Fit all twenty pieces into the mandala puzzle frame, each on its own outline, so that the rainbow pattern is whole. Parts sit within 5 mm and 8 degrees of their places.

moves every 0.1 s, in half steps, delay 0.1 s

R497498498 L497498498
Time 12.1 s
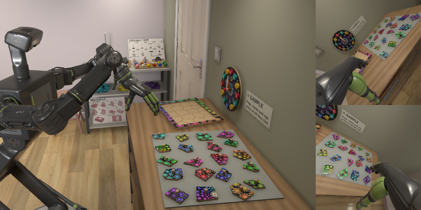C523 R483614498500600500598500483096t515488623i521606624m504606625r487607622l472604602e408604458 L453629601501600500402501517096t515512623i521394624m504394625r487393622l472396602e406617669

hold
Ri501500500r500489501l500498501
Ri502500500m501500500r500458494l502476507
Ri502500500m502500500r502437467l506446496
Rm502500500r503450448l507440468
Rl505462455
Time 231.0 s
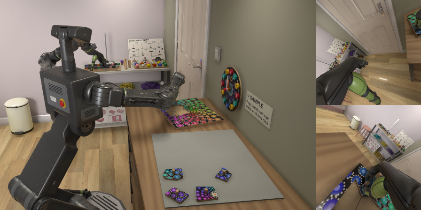C523 R513680669500600499451500587025t515526624i523566625m506566625r490540562l479540556e507637578 L400629701500600500436501423096t515512623i521394624m504394625r487393622l472396602e318618694

Rt500502500l500500502
R500496497r500500502l500500502
R500488497
R501476496
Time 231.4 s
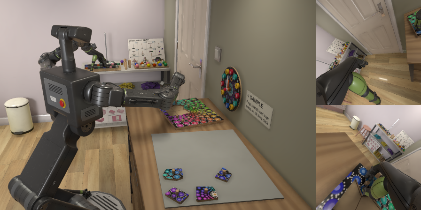C523 R513679669500600499451500587025t515527624i523567625m506566625r490540565l479539559e507637578 L400629701500600500436501423096t515512623i521394624m504394625r487393622l472396602e318618694

R504462488501504498500
R507456476501508498500
R515460452500512500500
R522468427500518500500
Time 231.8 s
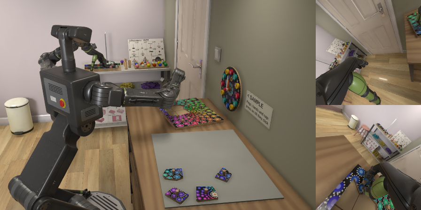C523 R515671664500600500456500590024t515527624i523567625m506567625r490540566l479539560e510634572 L400629701500600500436501423096t515512623i521394624m504394625r487393622l472396602e318618694

R530480401500526500500
R536490383500530500500
R537494374500532503500
R533496374500532503500e492484369
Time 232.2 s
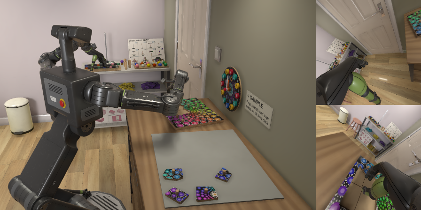C523 R521668644501600500473500596024t515527624i523567625m506567625r490540566l479539560e513634553 L400629701500600500436501423096t515512623i521394624m504394625r487393622l472396602e318618694

R532498375500534500500e482474372
R530498377500532500500
R529500376499532502500
R527496375499532502500
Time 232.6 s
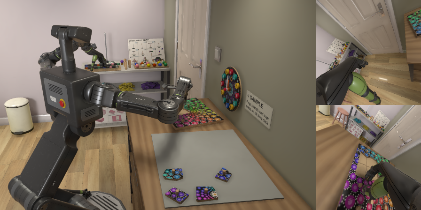C523 R529668614500600501500499600024t515527624i523567625m506567625r490540566l479539560e507627519 L400629700500600500436501423096t515512623i521394624m504394625r487393622l472396602e318618694

R526496374498532499500
R524498375498534499500
R522498376500534500500
R522496376500532500500
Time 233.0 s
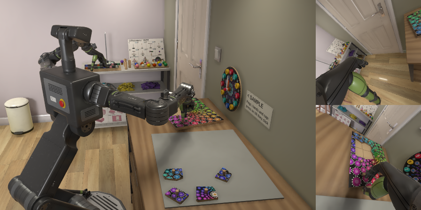C523 R535668587500600501525499597024t515527624i523567625m506567625r490540566l479539560e494616498 L400629700500600501436501423096t515512623i521394624m504394625r487393622l472396602e318618694

R520498375499532502500
R517498375499532502500e428460446
R516498374498532499500e424472449
R516496374498532499500e428472459
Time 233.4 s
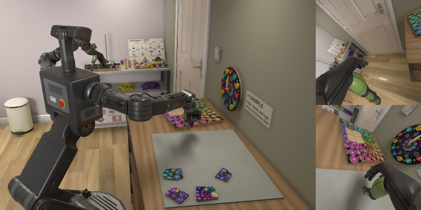C523 R539668564500600500545500589024t515527624i523567625m506567625r490540566l479539560e482609488 L400629700500600501436501423096t515512623i521394624m504394625r487393622l472396602e318618694

R514498373500534500500e431474466
R511500373500534500500
R510498375500532500500
R509498376497532500500
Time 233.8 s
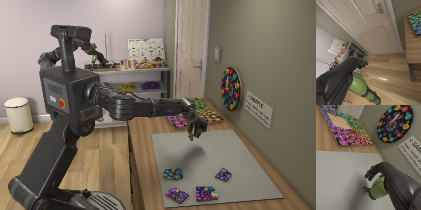C523 R542668533500600501568499574024t515527624i523567625m506567625r490540566l479539560e463603479 L400629700500600501436501423096t515512623i521394624m504394625r487393622l472396602e318618694

R508496374497532500500
R507496375500532500500
R504498376500532500500
R503500375497534500500
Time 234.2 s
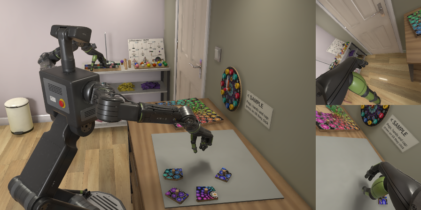C523 R544668505500600501583500555024t515527624i523567625m506567625r490540566l479539560e454604476 L400629700500600501436501423096t515512623i521394624m504394625r487393622l472396602e318618694

R501498374497534500500
R500496375498532499500
R499498380498530499500
R498500388500530500500
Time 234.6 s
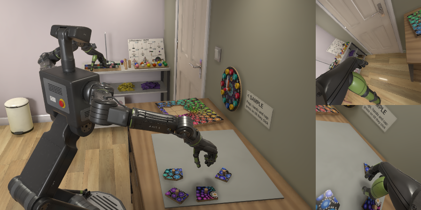C523 R545668481500600500593500536024t515527624i523567625m506567625r490540566l479539560e450605474 L400629700500600501436501423096t515512623i521394624m504394625r487393622l472396602e318618694

R499500408500526500500
R496500429497518500500
R499502453497512500500
R500504473498508499500
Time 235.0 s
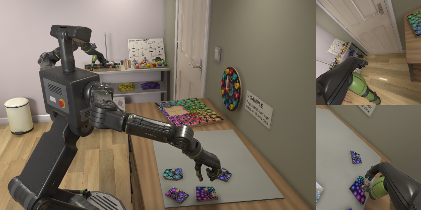C523 R544669462500600500598500520024t515527624i523567625m506567625r490540566l479539560e450608474 L400629700500600501436501423096t515512623i521394624m504394625r487393622l472396602e318618694

R500506490
R498506499
hold
hold
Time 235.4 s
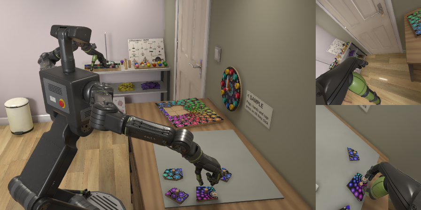C523 R544671459500600500598500518024t515527624i523567625m506567625r490540566l479539560e450610474 L400629700500600501436501423096t515512623i521394624m504394625r487393622l472396602e318618694

hold
R500498503
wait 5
R499496504
R500496507
R500498507
hold
